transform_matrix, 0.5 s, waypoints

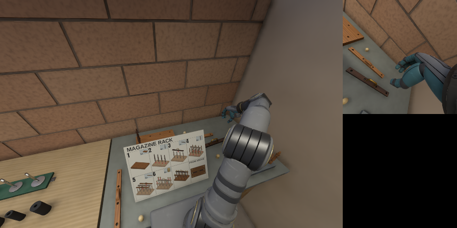R 430 -323 282, 5 0 -100, 100 1 5, 28, tips 13 19 104, 20 60 106, 5 60 105. Base. Camera 22 134 719, 76 -22 -61, -28 -96 0
matrix: -0.006 0.999 0.051 0.430 1.000 0.006 0.001 -0.323 0.000 0.051 -0.999 0.282; gripper: 0.028; thumb: 0.013 0.019 0.104; index: 0.020 0.060 0.106; middle: 0.005 0.060 0.105
base: 0.000 0.000 0.000

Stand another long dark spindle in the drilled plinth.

matrix: -0.007 0.999 0.052 0.352 1.000 0.007 0.001 -0.444 0.001 0.052 -0.999 0.254; thumb: 0.013 0.019 0.105; middle: 0.005 0.060 0.106
